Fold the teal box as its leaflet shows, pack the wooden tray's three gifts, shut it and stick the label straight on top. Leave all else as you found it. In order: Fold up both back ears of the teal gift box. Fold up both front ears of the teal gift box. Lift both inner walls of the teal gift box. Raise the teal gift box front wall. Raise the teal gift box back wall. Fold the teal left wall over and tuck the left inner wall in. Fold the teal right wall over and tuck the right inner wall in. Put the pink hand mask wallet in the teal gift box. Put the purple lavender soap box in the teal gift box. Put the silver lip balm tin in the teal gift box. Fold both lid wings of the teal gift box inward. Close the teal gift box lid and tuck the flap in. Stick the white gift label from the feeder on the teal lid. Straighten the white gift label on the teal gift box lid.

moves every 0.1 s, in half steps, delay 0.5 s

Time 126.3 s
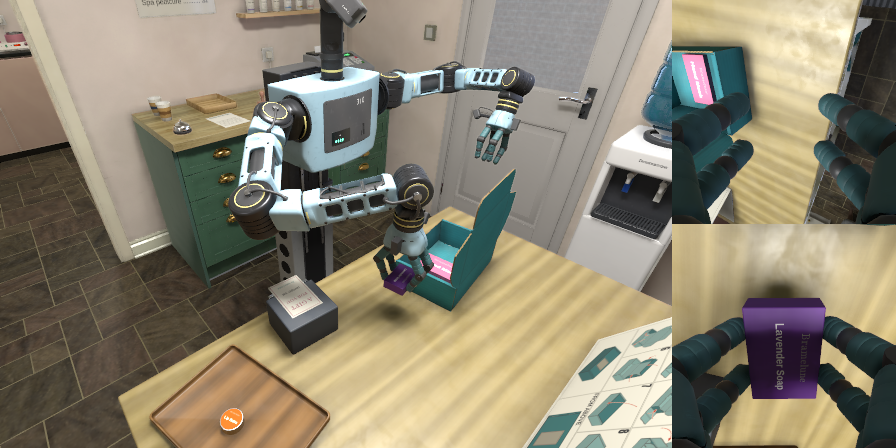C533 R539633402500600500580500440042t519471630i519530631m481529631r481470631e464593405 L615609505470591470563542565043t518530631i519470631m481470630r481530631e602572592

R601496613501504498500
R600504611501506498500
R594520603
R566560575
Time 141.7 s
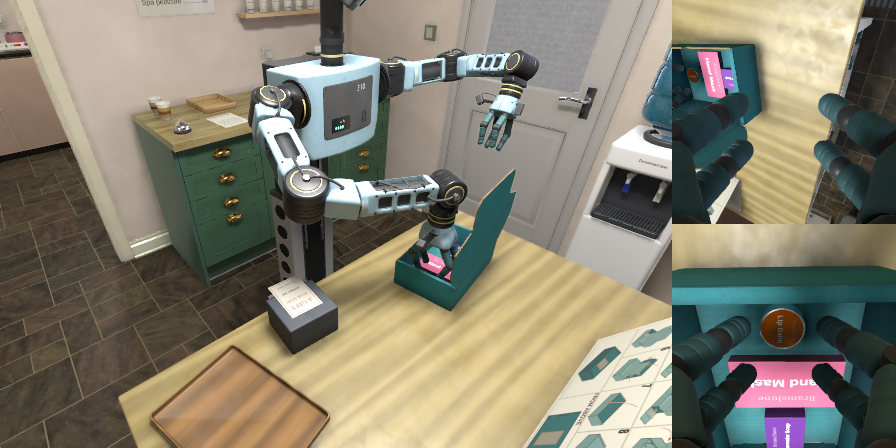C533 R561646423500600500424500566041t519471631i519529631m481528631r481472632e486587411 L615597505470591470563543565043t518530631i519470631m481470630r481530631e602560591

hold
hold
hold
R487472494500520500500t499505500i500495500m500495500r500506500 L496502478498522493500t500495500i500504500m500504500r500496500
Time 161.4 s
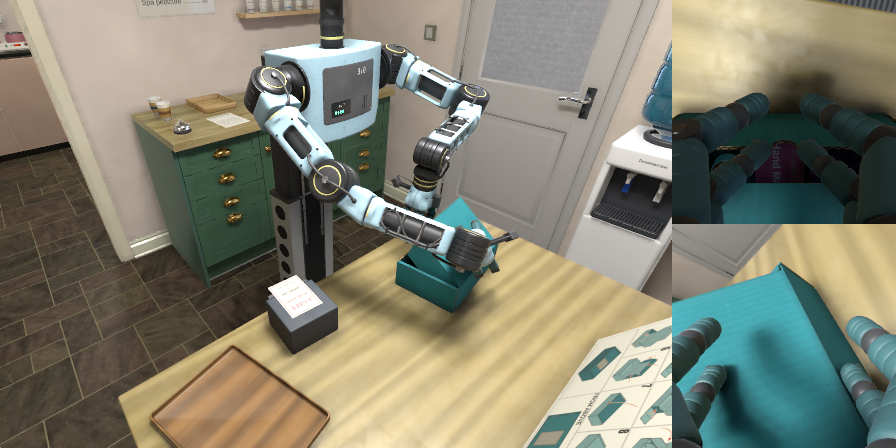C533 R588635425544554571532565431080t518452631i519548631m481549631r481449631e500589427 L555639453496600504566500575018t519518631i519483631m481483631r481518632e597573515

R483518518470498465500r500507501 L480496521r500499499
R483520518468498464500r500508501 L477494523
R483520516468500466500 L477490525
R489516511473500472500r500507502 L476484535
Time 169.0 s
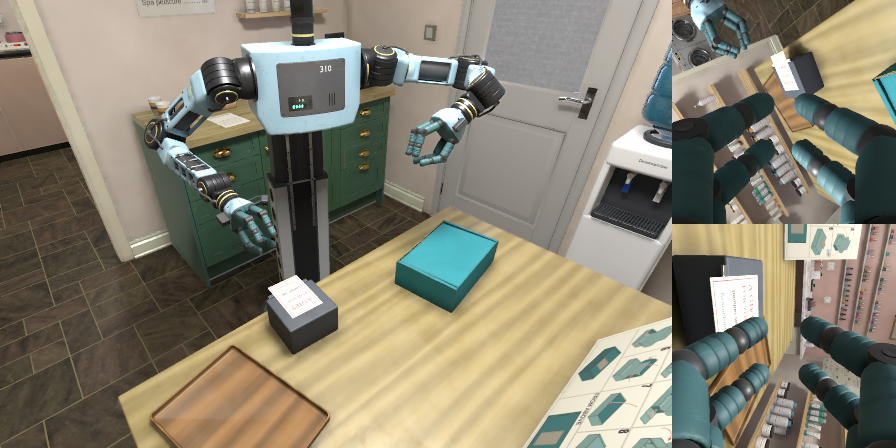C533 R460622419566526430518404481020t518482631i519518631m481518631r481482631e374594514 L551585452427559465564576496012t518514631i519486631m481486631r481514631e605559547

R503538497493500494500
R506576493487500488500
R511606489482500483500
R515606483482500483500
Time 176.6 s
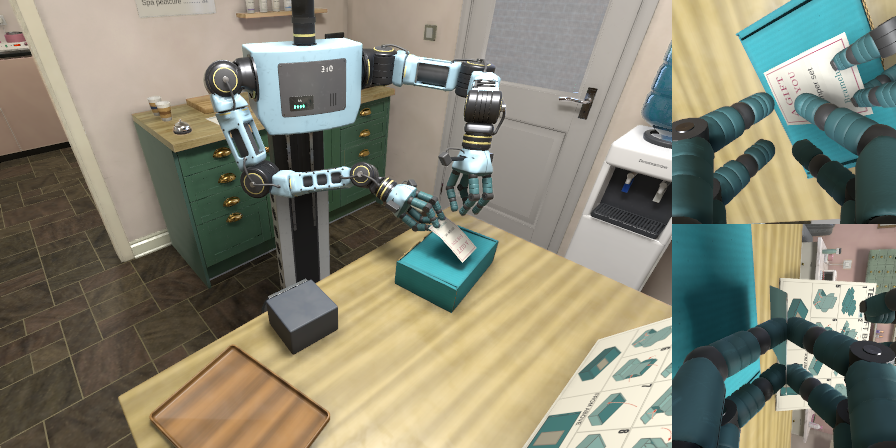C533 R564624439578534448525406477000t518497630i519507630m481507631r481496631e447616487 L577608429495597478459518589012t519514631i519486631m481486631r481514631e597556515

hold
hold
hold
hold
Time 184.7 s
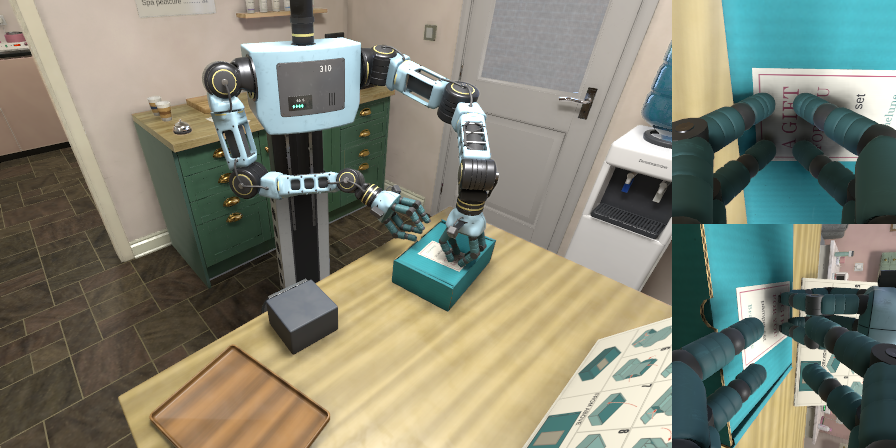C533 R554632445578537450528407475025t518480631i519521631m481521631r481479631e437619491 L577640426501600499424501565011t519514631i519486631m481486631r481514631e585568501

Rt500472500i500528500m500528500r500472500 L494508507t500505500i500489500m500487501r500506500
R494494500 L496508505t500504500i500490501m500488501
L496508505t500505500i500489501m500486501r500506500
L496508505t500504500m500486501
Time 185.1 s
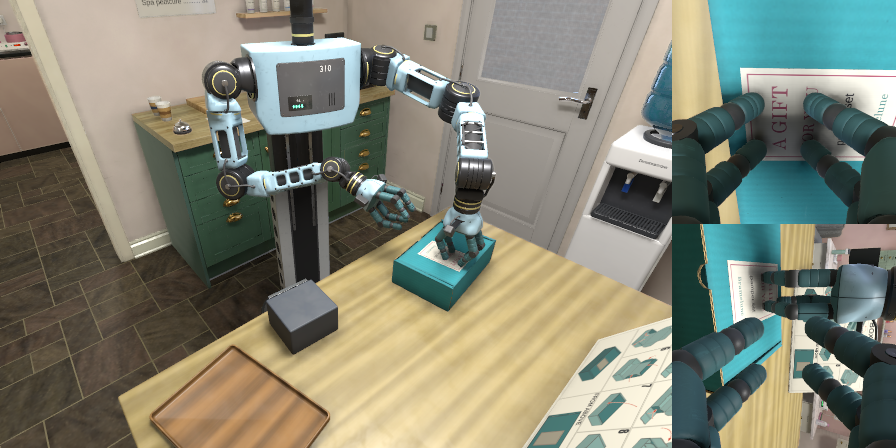C533 R543623446578537450528407475025t518480631i519521631m481521631r481479631e428620491 L576640427501600499424501565026t519521631i519479631m481479631r481521631e585568502

L496508507t500505500i500488501m500484501r500505500
L496508505
L496508505t500505500i500488500m500485500r500505500
L496508505i500489500r500504500
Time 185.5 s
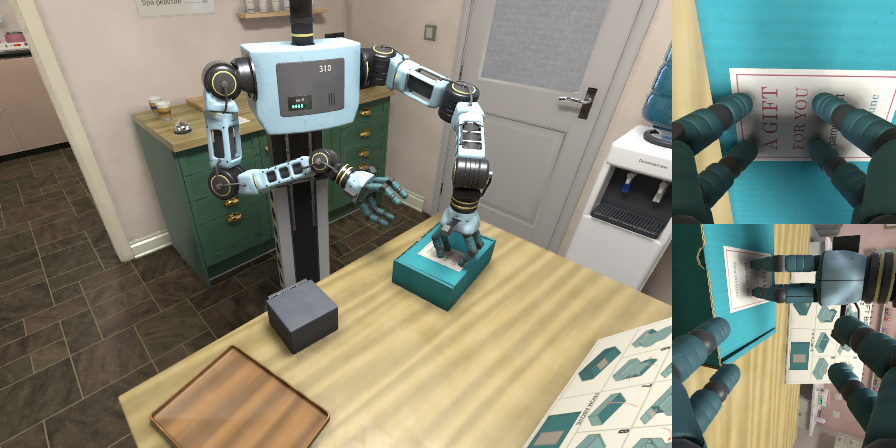C533 R537618447578537450528407475073t518454632i519544632m481544632r481456632e423620490 L575641428501600499424501565039t519526631i519471630m481473630r481526631e586568502

L496508505t500506500i500488500m500486500r500506500
L498506506t500504500i500490500m500489500
L498506506t500505500i500489500m500495500r500506500
L496506507i500489500m500505500r500505500
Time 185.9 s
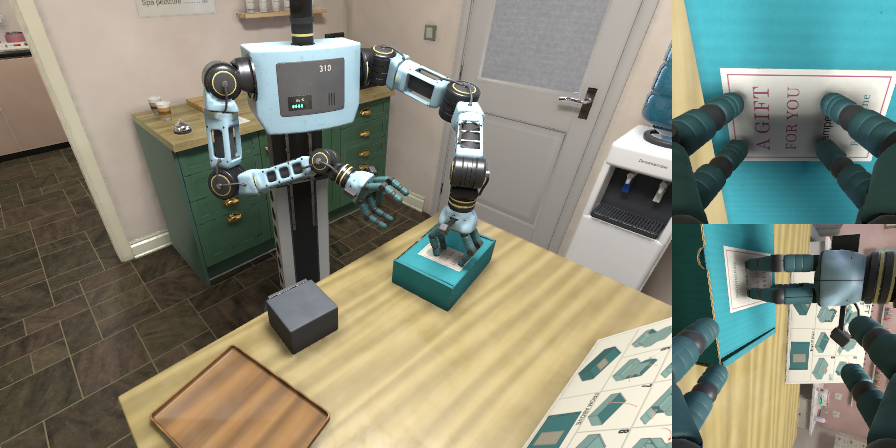C533 R537618447578537450528407475083t518450631i519550631m481550631r481451631e423620491 L574641429501600499424501565050t519532631i519466631m481465631r481531631e586568503

L496506507t500505500i500487500m500505501r500507500
L496506507i500488500r500504500
L496506507t500505500i500489500m500501501r500505500
L493506509t500504500i500502501
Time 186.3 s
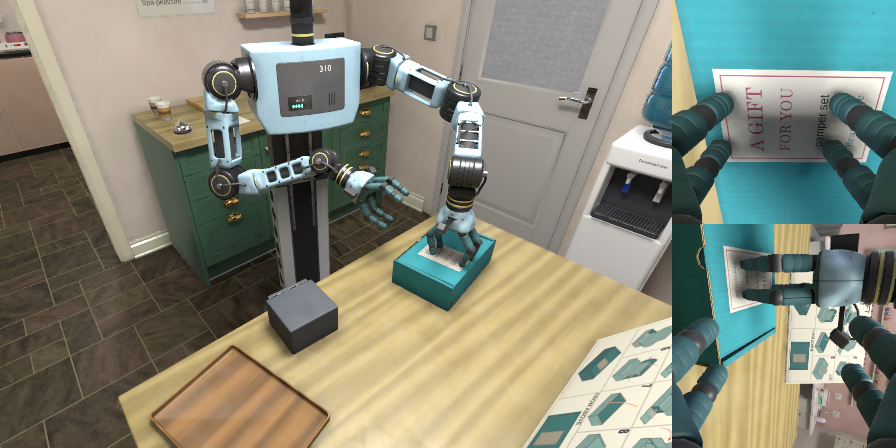C533 R537619447578537450528407475083t518450631i519550631m481550631r481451631e423620491 L573641430501600499424501565062t519537631i519460630m481452631r481537631e587568504

L493504509t500506500i500503501m500500501r500506500
L493504509i500504500
L493502509i500504500
L496484507i500505500
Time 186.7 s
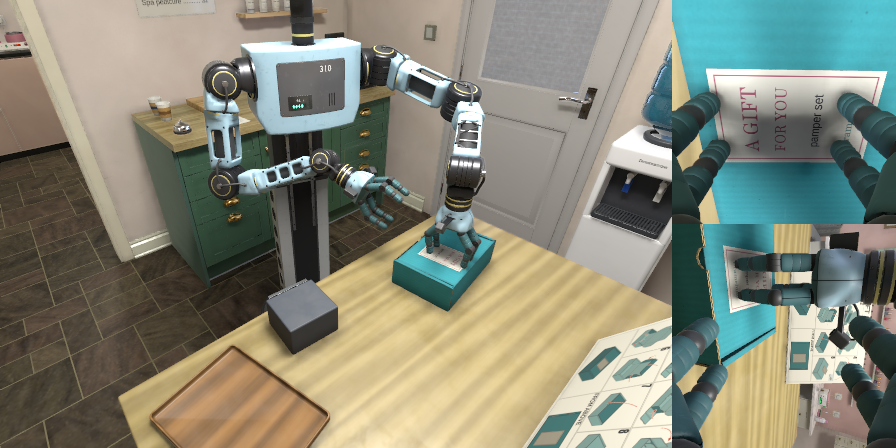C533 R537619447578537450528407475083t518450631i519550631m481550631r481451631e423620491 L572641431501600499425501566077t519543631i519449631m481453631r481543631e588568504

L498462508
L506432516499506502500m500504500
L516414531496512501500i500500501m500501500e537460539
L530414558489522501500i500499500m500499499
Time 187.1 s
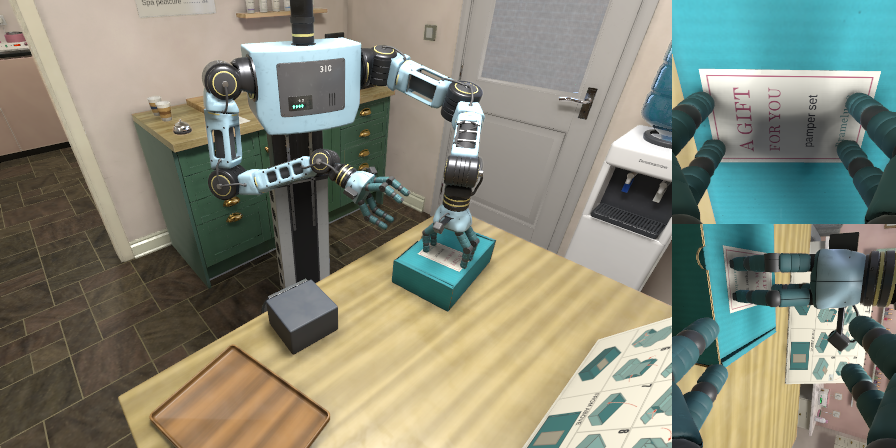C533 R538619447578537450528407475083t518450631i519550631m481550631r481451631e423620491 L571641431501600499425502566085t519549631i519447631m481449631r481548631e588568505

L542422582484532504500
L549432599482538503500
L554438604481540503500
L554440606481540503500
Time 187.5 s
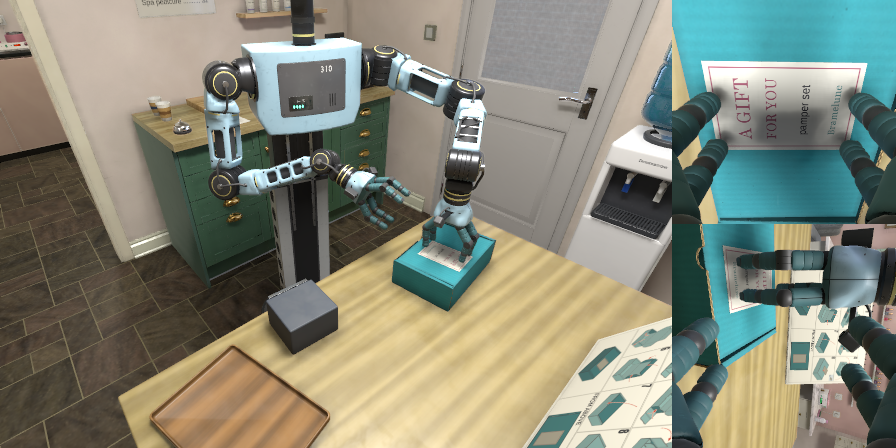C533 R538619446578537450528407475083t518450631i519550631m481550631r481451631e423620491 L571636433500600499425501566081t519549631i519452631m481451632r481549631e590566506

L552440606481540503500
L552440606481540503500
L549442599482540503500
L535460570489528503500
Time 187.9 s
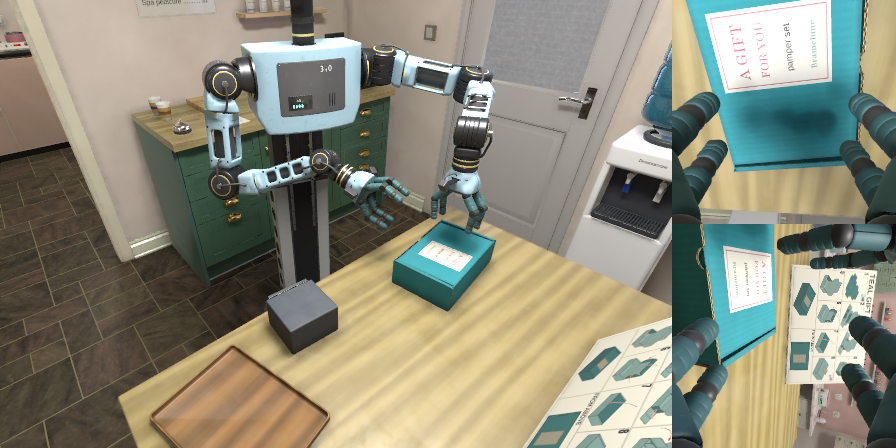C533 R538619447578537450528407475083t518450631i519550631m481550631r481451631e423620491 L578622444498600491437506577082t519549631i519451631m481451631r481549631e600560523

L516478538
hold
hold
L496500499500500500500
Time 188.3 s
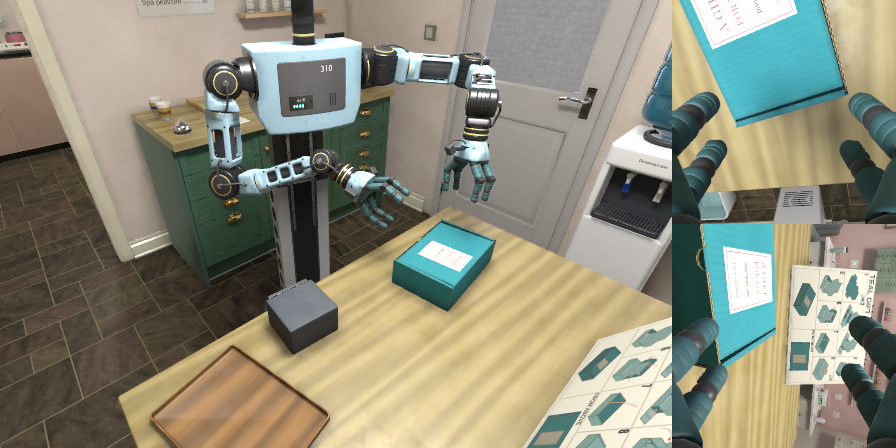C533 R538619447578537450528407475083t518450631i519550631m481550631r481451631e423620491 L587612462493598479456516589082t519549631i519451631m481451631r481549631e605556549

hold
L497498503
hold
hold
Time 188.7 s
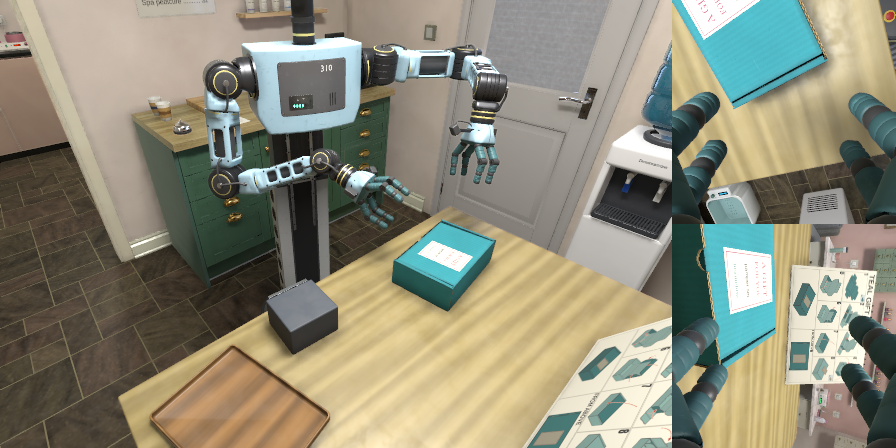C533 R538619447578537450528407475083t518450631i519550631m481550631r481451631e423620491 L592607471489596475467520592082t519549631i519451631m481451631r481549631e604553561

hold
R494498500
hold
hold
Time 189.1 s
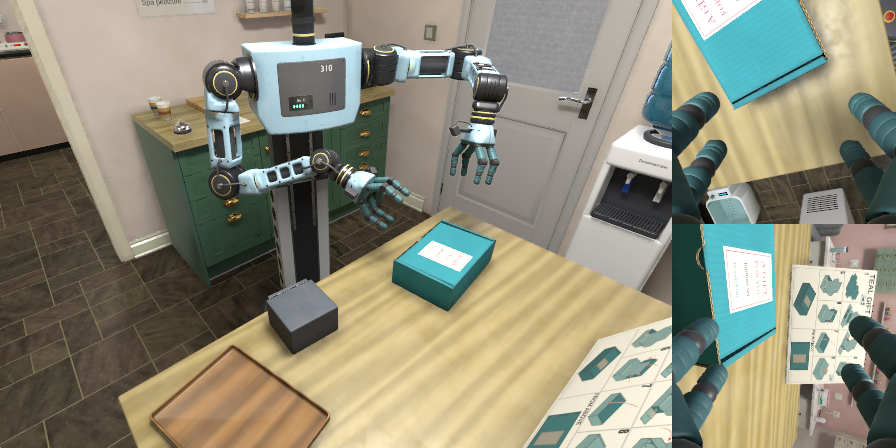C533 R538619447578537450528407475083t518450631i519550631m481550631r481451631e423620491 L592607471489596475467520592082t519549631i519451631m481451631r481549631e604553561

R498500501
hold
hold
hold
hold
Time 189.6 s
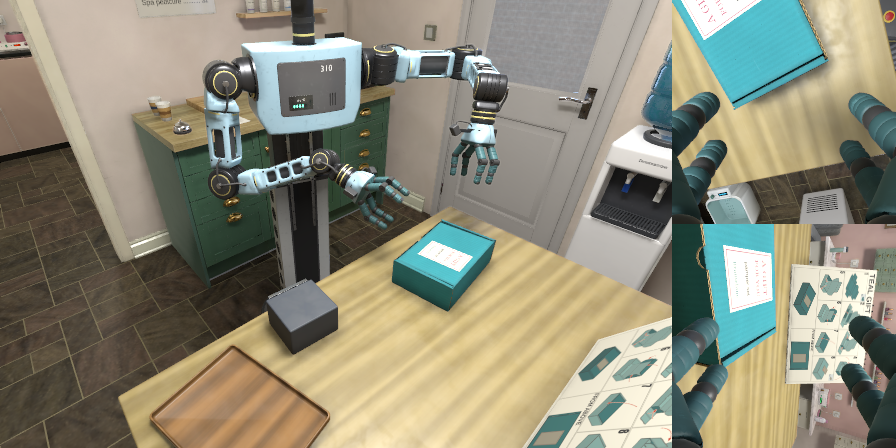C533 R537619447578537450528407475083t518450631i519550631m481550631r481451631e423620491 L592607471489596475467520592082t519549631i519451631m481451631r481549631e604553561

hold
hold
hold
hold
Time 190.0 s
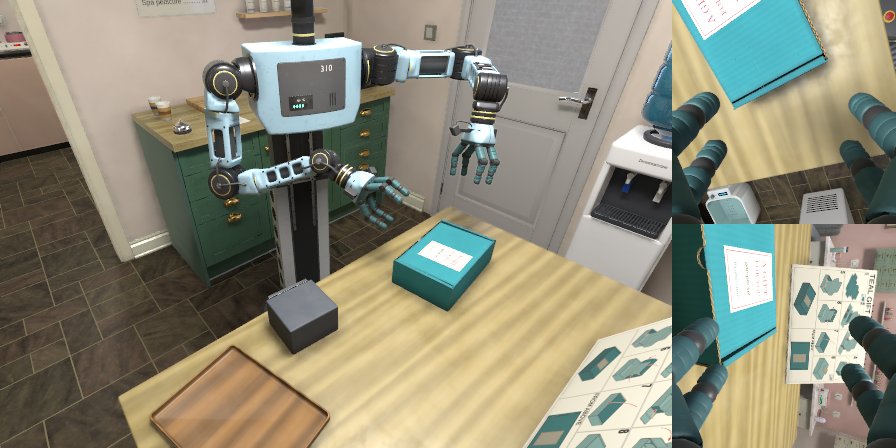C533 R537619447578537450528407475083t518450631i519550631m481550631r481451631e423620491 L592607471489596475467520592082t519549631i519451631m481451631r481549631e604553561

hold
hold
hold
hold
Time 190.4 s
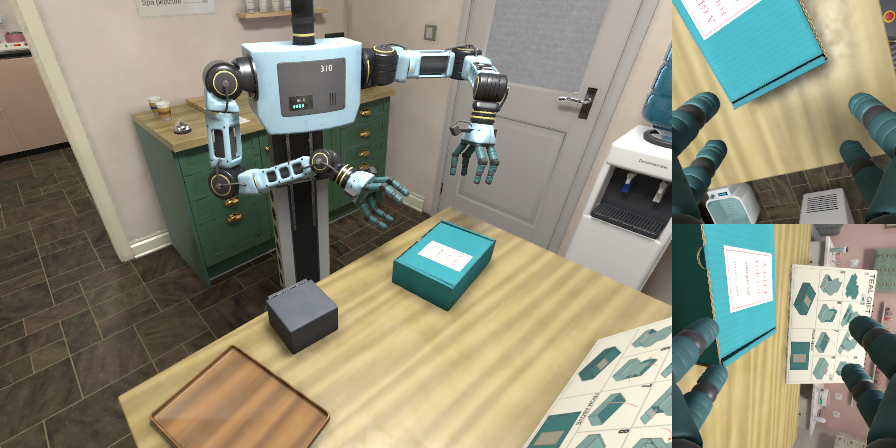C533 R537619447578537450528407475083t518450631i519550631m481550631r481451631e423620491 L592607471489596475467520592082t519549631i519451631m481451631r481549631e604553561

done
